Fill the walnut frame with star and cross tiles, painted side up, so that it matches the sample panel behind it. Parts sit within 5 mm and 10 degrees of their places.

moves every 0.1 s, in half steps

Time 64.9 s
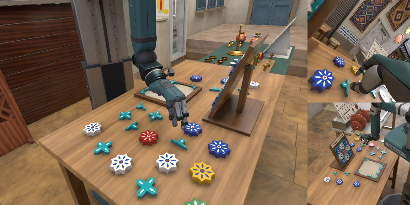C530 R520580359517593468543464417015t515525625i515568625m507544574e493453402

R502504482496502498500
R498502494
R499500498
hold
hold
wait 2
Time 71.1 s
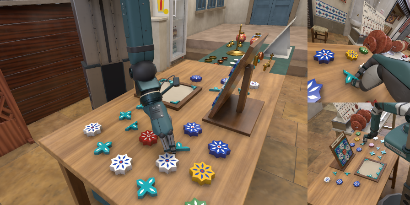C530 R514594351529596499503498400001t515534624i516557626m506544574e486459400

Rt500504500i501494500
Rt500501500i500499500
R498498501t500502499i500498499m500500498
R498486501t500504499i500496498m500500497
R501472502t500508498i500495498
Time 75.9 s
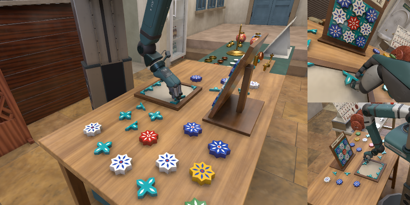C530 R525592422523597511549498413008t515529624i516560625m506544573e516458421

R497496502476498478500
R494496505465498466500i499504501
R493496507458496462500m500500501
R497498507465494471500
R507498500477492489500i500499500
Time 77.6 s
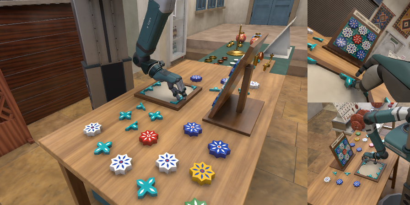C530 R530590420540590482558460429007t515531625i515562626m506544574e516474425

Rt501500500i500501500
R501500502
hold
R501500502500500500500t501500499
R497500502
R492498503
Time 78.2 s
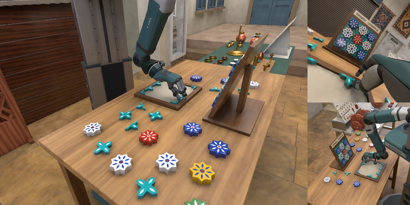C530 R530590421540590482558460430007t516531624i515563626m506544574e516474425

R494494502
R497488500t500500501
R497478500t499500501
R500470500
R506464508500496503500
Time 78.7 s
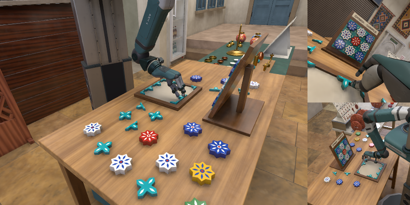C530 R529587421540590481558460429007t515531625i515563626m506544574e516470424

R515462514497490507500
R528472525493480515500
R541484532492472520500
R551494540490466524500
R560498543486460525500
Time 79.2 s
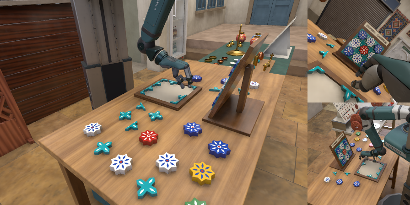C530 R536580428530594483576465445007t515531625i515563626m506544574e524458431

R568498542482458526500
R571498540480456524500
R577498538478458521500
R580500536477458519500
R582500532474458519500
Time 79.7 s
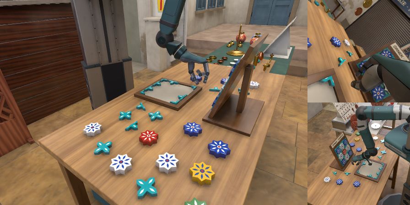C530 R555580437518595473596477485007t515531625i515563626m506544574e532449445

R587498528472458515500
R590500526471458511500
R594500524470460509500
R598500520470462507500
R601500516471464504500
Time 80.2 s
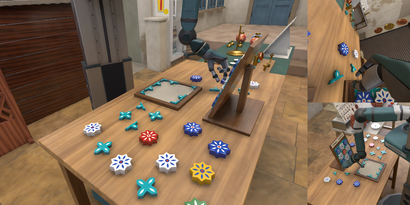C530 R580580442522587455596490527007t515531625i515563626m506544574e536447456

R593502512471468501500
R583502509476474500500
R563506506482482498500
R542510504487488499500
R520510503494494499500
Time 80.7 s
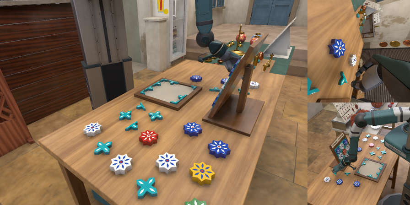C530 R599581443532576444588498548007t515531625i515563626m506544574e537453461

R507504503
hold
hold
hold
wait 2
R498514501
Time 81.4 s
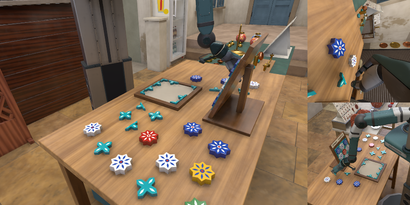C530 R600582444533576444588498548007t515531625i515563626m506544574e537454461

R498530501499498498500
R498540501
R498542501
R498538501500500500500
R498530501
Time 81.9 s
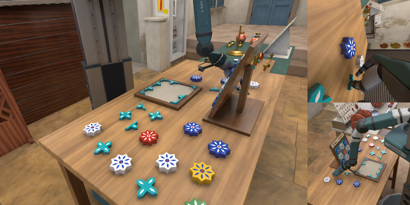C530 R600592444533575443587498549007t515531625i515563626m506544574e536464461

R498518501
R500510500
hold
hold
hold
Rt500506500i501493500
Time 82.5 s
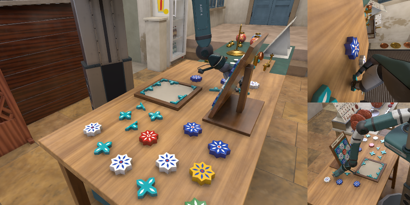C530 R600594444533575443587498549007t515531625i515563626m506544574e535467461

hold
Rt500506500i501493500
Rt500506499i501493499
Rt500502499i500497499
Rt501504498i501495498m500500498
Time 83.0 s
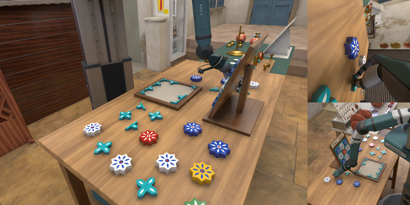C530 R600594444533575443587498549000t515536625i516556626m506544574e535467461

R500500500501502502500m500500497
R500498500505504504500
R502498499512510506500m500500497
R503498498520516510500
R503496498527522513500
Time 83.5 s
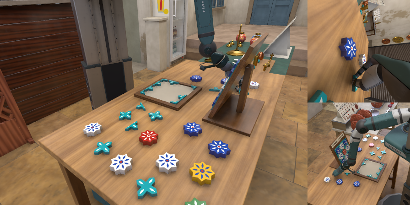C530 R600594444524583450591498541000t515536624i517556626m506544570e536465461

R504496495531528512500
R504498495533532511500
R504496495536536509500
R504496495536540506500
R503498493535542504500
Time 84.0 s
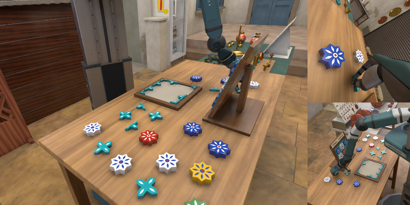C530 R600594443505597474600497509000t515536624i517556626m506544570e536462459

R501500494534542503500
R501498494532540499500
R501498494525534497500
R499500496518524497500
R499494498509514499500
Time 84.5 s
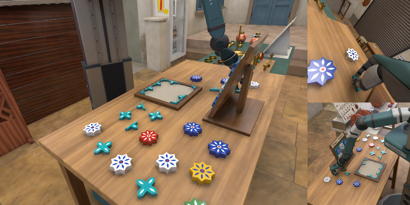C530 R601594443501600497598498478000t515536624i517556626m506544570e535461457

R499478498504506499500
R497466502
R490460510500498500500
R477460519498496501500
R464464526498494501500
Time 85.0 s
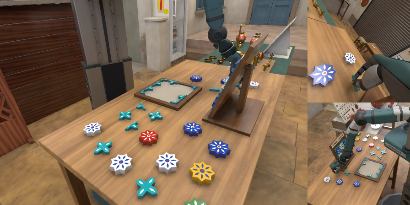C530 R597584446501600497598498479000t515536624i517556626m506544570e536452457

R451476531498494501500
R439490529498494501500
R430498526
R422500519498498501500
R415500512
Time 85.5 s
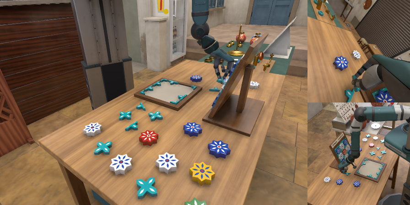C530 R579582452501600496598498482000t515536624i517556626m506544570e537443459

R409502504498502501500
R405502495498504501500
R398502485498508501500
R399506479498510501500
R404516476498512501500
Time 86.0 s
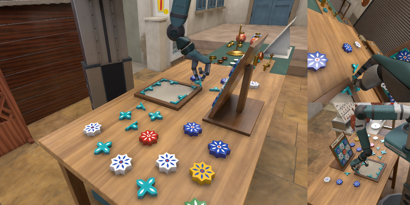C530 R556583450501600494597498477000t515536624i517556626m506544570e535443453

R419522477498512501500
R439520480498510501500
R463512487
R485506493
hold
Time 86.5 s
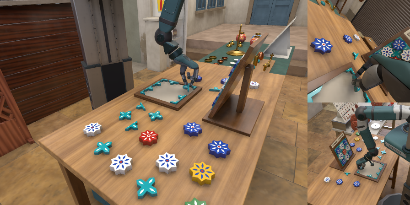C530 R542587446500600493596498471000t515536624i517556626m506544570e533449446

R499500498
hold
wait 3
R500508497504508499500
R500516497508512497500
R500520497506510498500
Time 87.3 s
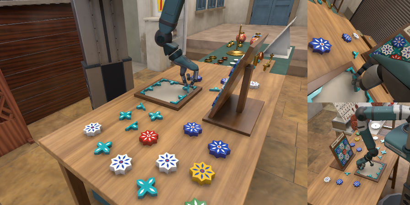C530 R542588446500600496594498467000t515536624i517556626m506544570e533450446

R500518497503506498500
R500514500
R500510500
hold
hold
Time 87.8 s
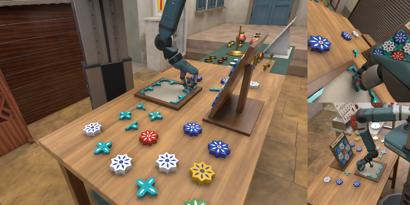C530 R542592445501600498593498464000t515536624i517556626m506544570e532454445

R500500500
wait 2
Rt501502500i500498500
Rt501500500i500499500
Rt500498500i500502500
Rt500496500i500504500
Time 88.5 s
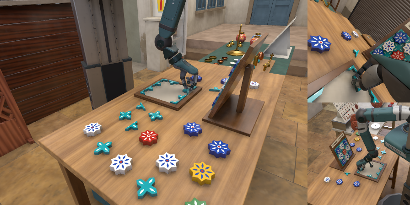C530 R542592445501600498593498464000t516536624i516556626m506544570e532454445

Rt500496500
Rt500498500i499505500m500500501
Rm500500502
hold
Rm500500502
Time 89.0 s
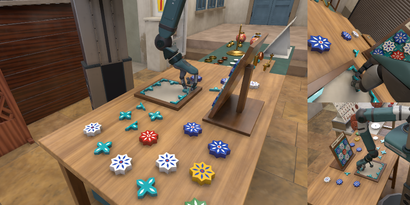C530 R542592445501600498593498464005t515532624i516561626m506544572e532454445

Rm500500502
R498498501497500490500
R494496502489500471500
R491494501483500456500
R490494503480502448500m500500501
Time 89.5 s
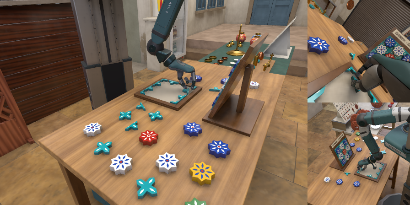C530 R542591445523597489590474465006t515532624i516562626m506544573e532462446

R494496499486504456500
R501500492497506475500
R508502487506510488500
R512500482510510493500
R510500483509510496500
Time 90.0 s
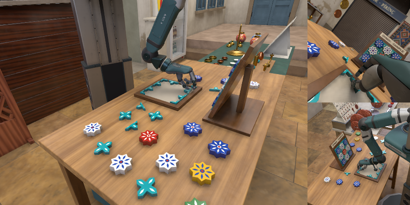C530 R544590443539591487582459459006t515532624i516562626m506544574e529472445

R508500487509508496500
R506500491506506495500
R505500494503504498500
R502500496502502499500
hold
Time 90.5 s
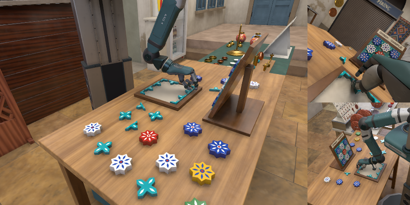C530 R545590441541591489578459453006t516532624i516562626m506544574e528472443

hold
Rt499500500
hold
hold
Rt499494500i500505500
R499500498t499493500
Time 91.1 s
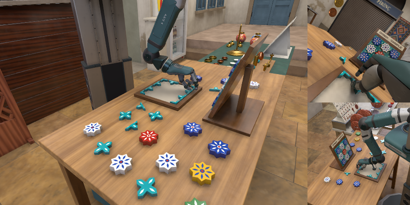C530 R545590441541591489578459453007t515531624i516563626m506544574e528472443

Rt499492500
Rt499496500i499502500
R497500502t499496500
R495500506t500497500
R496494505
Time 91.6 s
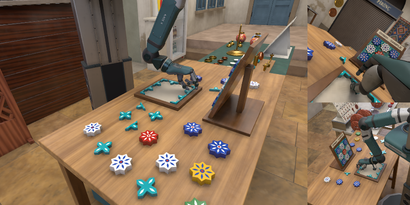C530 R544590441541591489578459453015t515525624i515567626m506544574e528472443

R498488504
R501480502500500500500t500500501
R503470500501500502500t500502501
R518462502502496506500t500502500
R538462505503492515500
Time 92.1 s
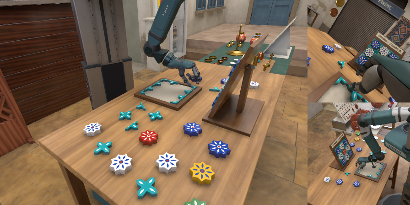C530 R547583442538592491580462454015t515526625i515567626m506544574e530465444

R569472510506486525500
R592484515507482534500
R603490517505478538500
R601494516504478539500
R579500514503482532500
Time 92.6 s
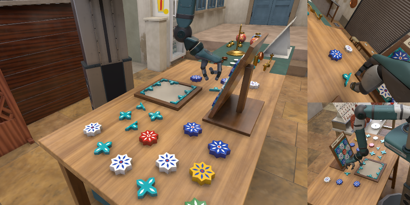C530 R570580446509600499594491468014t515526624i515567626m506544574e535443452

R554506510502488520500
R526506506500494510500
hold
hold
hold
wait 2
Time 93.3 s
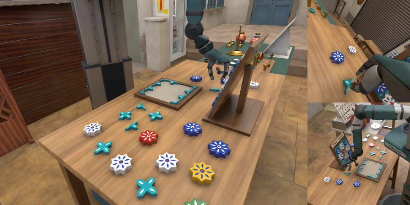C530 R574581447502600499596498472014t515526624i515567626m506544574e535441454

hold
R501516504500500500500
R501532509500498500500
R500540507
R501540504
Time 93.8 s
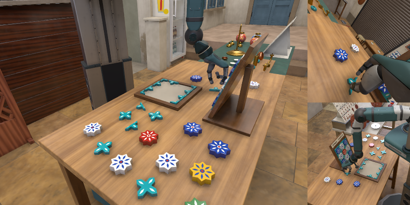C530 R575587448502600499596498473014t515526624i515567626m506544574e536447455

R500538503
R500530500
R500518500500500500500
R500510500
hold
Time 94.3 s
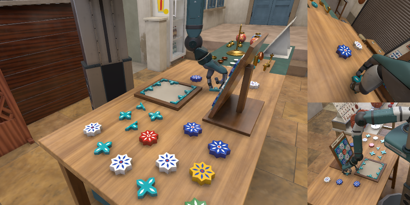C530 R575594448502600500596498473014t515526624i515567626m506544574e536454455

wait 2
Rt500505500i500494500
hold
Ri501493500
Rt500504500i501493500
Rt500504500i501493500
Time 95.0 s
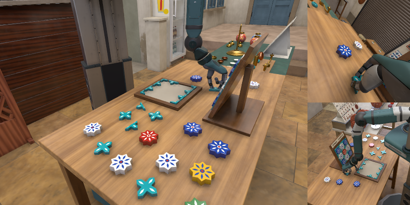C530 R575594448502600500596498473007t515530624i516561626m506544574e536454455

Rt500501500i500496499
Rt500503499i500496498m500500498
Rm500500497
R500500500494492502500
R500500503485478503500m500500497
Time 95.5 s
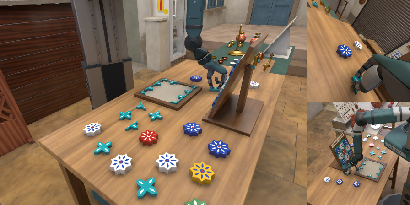C530 R575594448501600498597498475006t515530624i516559626m506544572e536454455

R501500504478468504500
R499502506475466503500
R500494503480474502500
R498480501490486500500
R494466499497498500500
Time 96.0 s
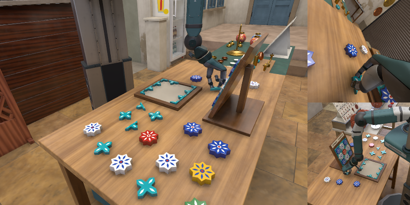C530 R575592448502598481600498499006t515530624i516559626m506544570e536452457

R483460493501504502500
R465460486503508500500
R445466478503512500500
R427476471504516499500
R415488465504520499500
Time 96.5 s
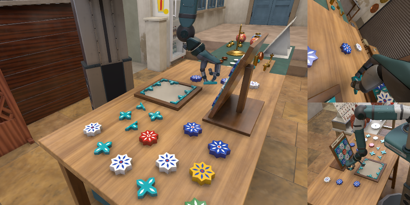C530 R563583444500599483600498490006t515530624i516559626m506544570e535442452

R409498462504524499500
R408500461504524499500
R408500461504526499500
R406502462504528499500
R405502460504528499500
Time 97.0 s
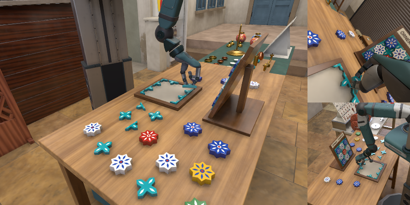C530 R539582435498599488595498468006t515530624i516559626m506544570e529444438

R405500460504530499500
R410506461504530499500
R418516465503530498500
R433522472502524499500
R450520479500518500500
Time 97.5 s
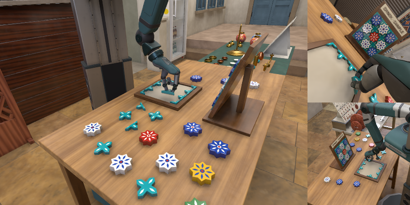C530 R519584427497600492584498445006t515530624i516559626m506544570e519451423

R472512485500512500500
R488504494
hold
hold
R499500498
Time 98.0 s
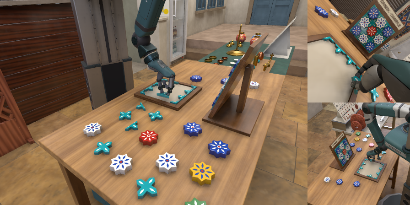C530 R514587425497600492580498440006t515530624i516559626m506544570e516453420

hold
hold
hold
R502508499502502499500
R503516498503506498500
R503518498503506498500
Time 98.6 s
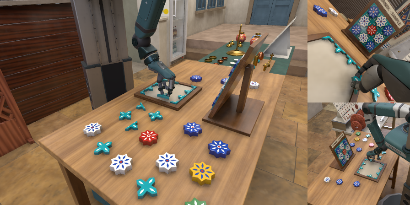C530 R514588425497600494579498438006t515530624i516559626m506544570e516455419

R502516499
R500514500
R500510500
R499504498500502500500
R496502495
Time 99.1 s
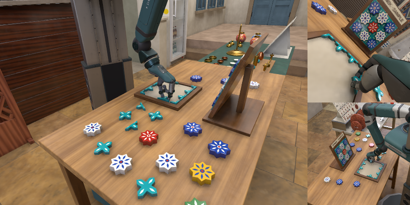C530 R514592425498600495578498437006t515530624i516559626m506544570e515458420

hold
hold
hold
hold
hold
R500498500t500502500i500499500
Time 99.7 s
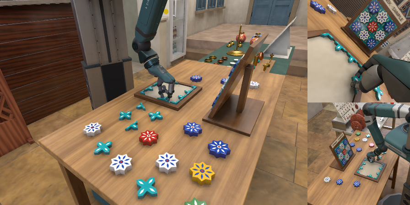C530 R514592424497600494577498437006t515530624i516559626m506544570e515458419

Rt499500500i500499500
R500496500t500498500i500502500
R500492500t500496500i499504500
R500484500t500494500i499509500m500500501
R496474498500502500500t500496500m500500502
